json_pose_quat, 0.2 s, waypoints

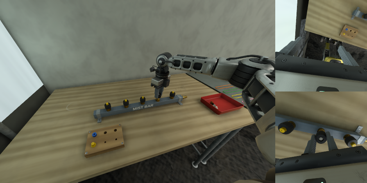R 499 -304 84, 0 0 -100, 38 -93 0, 30. L 380 299 373, 0 0 -100, 0 -100 0, 110. Base. Head -20 34. Camera 123 -30 416, 77 -28 -57, -34 -94 0
{"right": {"position": [0.499, -0.304, 0.084], "rotation": [0.001, -0.981, -0.193, -0.001], "gripper": 0.030}, "left": {"position": [0.380, 0.299, 0.373], "rotation": [0.000, 1.000, 0.001, 0.001], "gripper": 0.110}, "base": [0.000, 0.000, 0.000], "head": [-0.352, 0.602]}

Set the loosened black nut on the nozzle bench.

{"right": {"position": [0.499, -0.304, 0.095], "rotation": [0.001, -0.984, -0.177, -0.001], "gripper": 0.021}}
